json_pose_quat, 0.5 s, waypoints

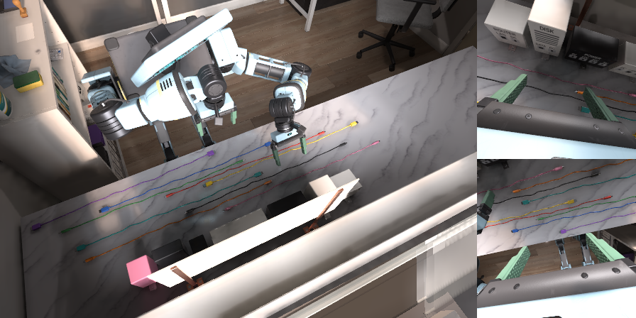R 425 81 297, 0 0 -100, 0 -100 0, 110. L 563 328 125, 58 2 -81, 3 -100 0, 110. Base. Camera 980 -90 1069, -45 21 -87, 42 91 0
{"right": {"position": [0.425, 0.081, 0.297], "rotation": [0.000, 1.000, 0.000, 0.000], "gripper": 0.110}, "left": {"position": [0.563, 0.328, 0.125], "rotation": [0.005, -0.952, -0.015, -0.305], "gripper": 0.110}, "base": [0.000, 0.000, 0.000]}

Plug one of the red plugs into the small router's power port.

{"left": {"position": [0.574, 0.294, 0.135], "rotation": [-0.001, -0.940, 0.003, -0.341]}}
